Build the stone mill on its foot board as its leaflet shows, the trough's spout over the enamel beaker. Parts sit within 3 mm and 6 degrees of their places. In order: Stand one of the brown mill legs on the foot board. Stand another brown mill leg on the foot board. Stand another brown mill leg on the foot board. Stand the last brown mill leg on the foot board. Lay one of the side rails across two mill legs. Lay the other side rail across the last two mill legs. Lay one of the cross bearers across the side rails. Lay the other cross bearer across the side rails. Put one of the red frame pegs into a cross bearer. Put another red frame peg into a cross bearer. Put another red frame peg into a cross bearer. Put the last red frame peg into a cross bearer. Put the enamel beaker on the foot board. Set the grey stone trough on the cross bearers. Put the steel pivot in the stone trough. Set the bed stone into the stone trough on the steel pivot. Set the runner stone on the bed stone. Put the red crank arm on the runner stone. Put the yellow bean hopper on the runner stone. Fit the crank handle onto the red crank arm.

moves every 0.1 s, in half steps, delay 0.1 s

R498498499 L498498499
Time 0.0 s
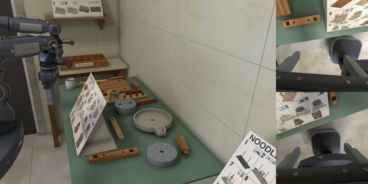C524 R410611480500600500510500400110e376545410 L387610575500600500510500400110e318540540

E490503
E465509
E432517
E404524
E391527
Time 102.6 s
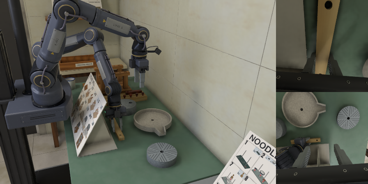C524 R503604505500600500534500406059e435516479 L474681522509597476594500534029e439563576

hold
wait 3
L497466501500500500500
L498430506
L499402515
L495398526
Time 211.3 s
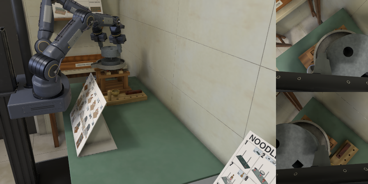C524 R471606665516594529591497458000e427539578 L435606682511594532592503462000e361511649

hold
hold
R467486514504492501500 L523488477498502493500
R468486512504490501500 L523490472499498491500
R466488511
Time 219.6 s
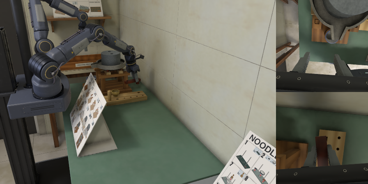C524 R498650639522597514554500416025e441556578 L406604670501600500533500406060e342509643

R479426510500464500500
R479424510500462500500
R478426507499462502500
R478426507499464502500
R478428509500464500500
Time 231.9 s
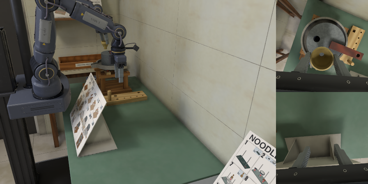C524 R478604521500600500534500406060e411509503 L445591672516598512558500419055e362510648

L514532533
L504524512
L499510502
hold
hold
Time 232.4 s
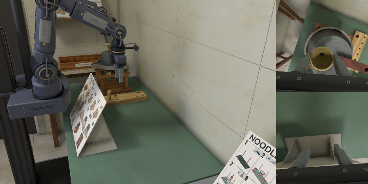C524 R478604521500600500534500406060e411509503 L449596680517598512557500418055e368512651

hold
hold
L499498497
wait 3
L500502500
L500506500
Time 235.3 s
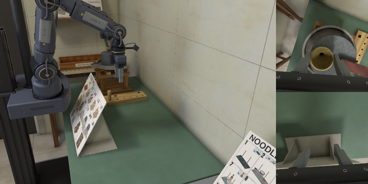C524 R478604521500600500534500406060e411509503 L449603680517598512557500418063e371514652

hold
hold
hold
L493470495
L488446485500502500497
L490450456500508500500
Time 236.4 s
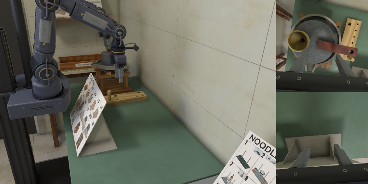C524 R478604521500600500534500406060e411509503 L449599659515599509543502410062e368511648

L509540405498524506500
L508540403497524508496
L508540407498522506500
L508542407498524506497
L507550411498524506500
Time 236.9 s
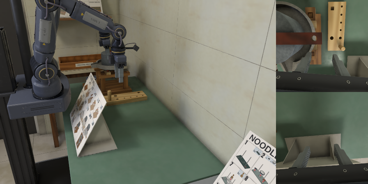C524 R478604521500600500534500406060e411509503 L452610634510599505522502403049e378512644

L507558415498524506500
L507568428498522506500
L504578437498524506500
L503586452498524506500
L502590460498522506500
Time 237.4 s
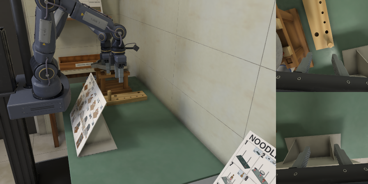C524 R478605521500600500534500406060e411509503 L454629614505600502500502400049e395518638

L501588468498522506500
L500586472498522506500
L499574485499514504500
L496560492499508502500
L496534499
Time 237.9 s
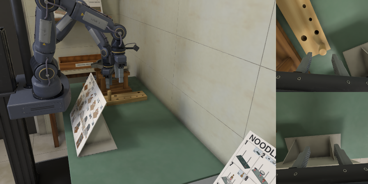C524 R478605521500600500534500406060e411509503 L455651606500600500483500402049e412531634

hold
hold
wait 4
L499500502
hold
hold
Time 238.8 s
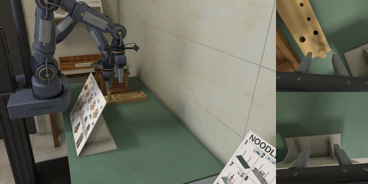C524 R478605521500600500534500406060e411509503 L455654606500600500482500402049e415533633

L497498501
hold
L496508501
L494528498
L496544499
L498548499
L497540501501500498471
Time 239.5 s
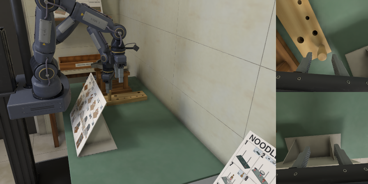C524 R478605521500600500534500406060e411509503 L454659606500600500482500402049e418536632

L497520501
hold
L498500499
hold
hold
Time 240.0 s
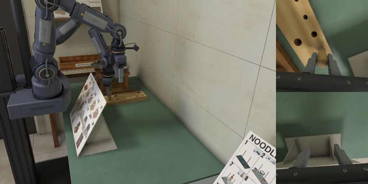C524 R478604521500600500534500406060e411509503 L454665606500600500482501402026e420539630

hold
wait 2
L497466501
L499430504e464462529
L498404510500492500500
L500396517499484502500
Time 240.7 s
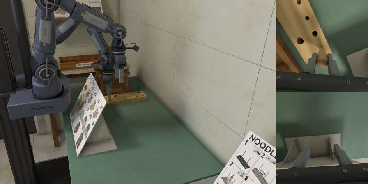C524 R478605521500600500534500406060e411509503 L454658606501600500482501402025e417535632

L501392522499480502500
L502392524500480500500
L501392526500480500500
L503394527500482500500
L505394532500482500500
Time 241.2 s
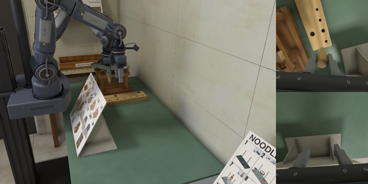C524 R478605521500600500534500406060e411509503 L455630612500600500498500400025e400521638

L505398538500480500500
L506402547500480500500
L509406558500480500500
L510414567500480500500
L510420572500480500500
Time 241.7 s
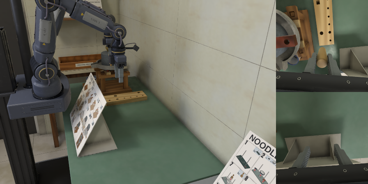C524 R478604521500600500534500406060e411509503 L457603623500600500516500401025e386515642

L511426574500482500500
L511438570500484500500
L507470556500486500500
L504504536502490501500
L502512518
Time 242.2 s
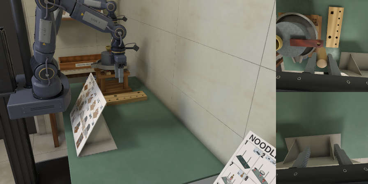C524 R478604521500600500534500406060e411509503 L460586641500600499532499405025e383514645

hold
hold
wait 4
L498500499
hold
hold
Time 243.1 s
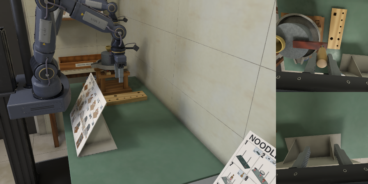C524 R478604521500600500534500406060e411509503 L461588644500600500534500406025e384515645

L496498499
L496500499
L498504499
L499508502502500501500
L499510502
L498510499
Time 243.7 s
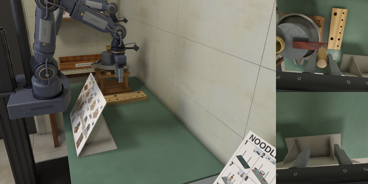C524 R478604521500600500534500406060e411509503 L461589644500600501534501406025e384515645

L497510501
L497510501
L498510499
L498510499
L497508501
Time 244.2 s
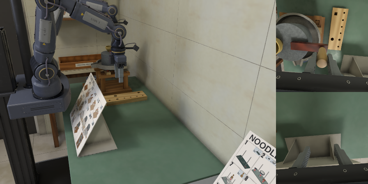C524 R478604521500600500534500406060e411509503 L461592643500600501534501406025e385515645

L494506504
L494506504
L495508502
L497508503
hold
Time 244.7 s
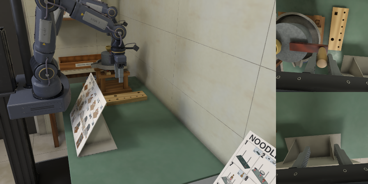C524 R478604521500600500534500406060e411509503 L461595644500600501533501406025e385515646

hold
L497500501502500501518
hold
hold
hold
hold
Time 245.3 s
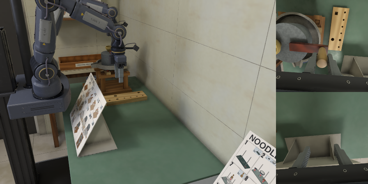C524 R478605521500600500534500406060e411509503 L461595644500600501534501406025e385516646

hold
hold
hold
L496470499
L495440502501500498505
L480426514
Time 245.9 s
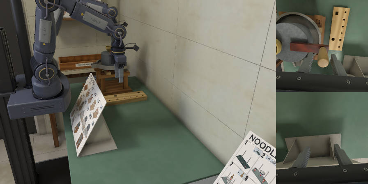C524 R478605521500600500534500406060e411509503 L461593644499600501534502406043e385515645

L463432527500500500514
L444444543
L431460554498500499508
L426470558
L423472559499500502504
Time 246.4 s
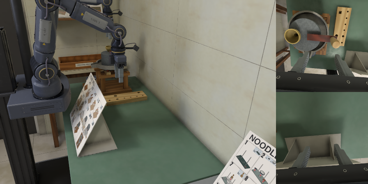C524 R478605521500600500534500406060e411509503 L450577653501600501534501406066e372511646

L426472558499500502500
L428472557
L430474553
L435476549
L444478543500500500500
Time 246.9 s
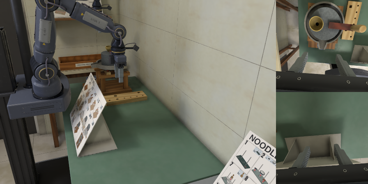C524 R478604521500600500534500406060e411509503 L431570668500600500534500406070e356509647

L455484535
L474490518
hold
L498498499
hold
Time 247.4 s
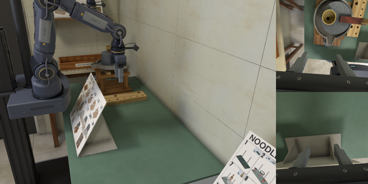C524 R478604521500600500534500406060e411509503 L422567675500600500534500406070e349509646

hold
hold
hold
hold
hold
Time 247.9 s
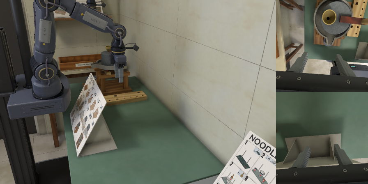C524 R478604521500600500534500406060e411509503 L422567675500600500534500406070e349509646

hold
hold
hold
hold
hold
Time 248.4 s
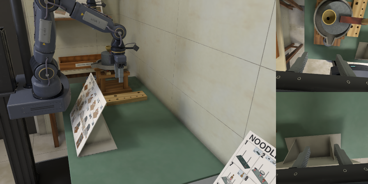C524 R478604521500600500534500406060e411509503 L422567675500600500534500406070e349509646

done
